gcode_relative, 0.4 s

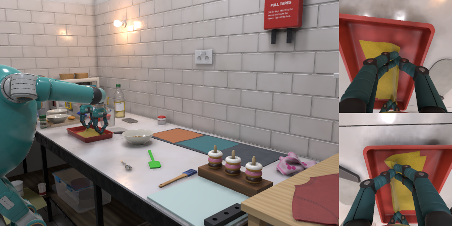R 536 63 805, 0 1 -100, -100 -4 0, 0, tips 0 -8 145, 12 4 146, -12 5 147. L 533 251 805, -1 1 -100, 100 4 -1, 0, tips 0 5 145, 12 -2 145, -12 -5 146. Base. Camera -232 -1577 1246, 61 77 -19, 78 -63 -2

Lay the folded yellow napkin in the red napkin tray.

T1 G91 G1 X3.7 Y0.2 Z-2.6 A0.1 B-1.3 C0.2 S0.0
T2 G91 G1 X2.7 Y0.2 Z-2.6 A0.0 B-1.4 C-0.1 S0.0
